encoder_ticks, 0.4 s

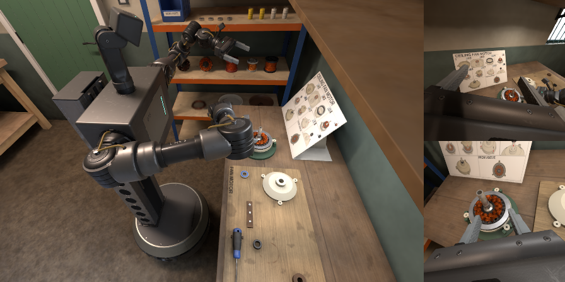R joints 97 -10 -106 106 -69 -48 -3, 517 127 924, 68 35 -64, 46 -89 0, 59. L joints -5 78 53 140 -59 -3 -71, 453 394 1206, 89 -40 -21, -43 -89 -13, 110. Torso joints 684. Base. Camera 421 -573 1628, -10 68 -73, 99 10 -4
3152,1935,844,3249,1262,1502,2011,59,1993,2930,2653,3641,1374,2018,1236,110,684,0,0,2048

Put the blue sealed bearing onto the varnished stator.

3160,2034,733,3446,1276,1415,2102,59,1992,2931,2651,3642,1376,2015,1237,110,685,0,0,2048
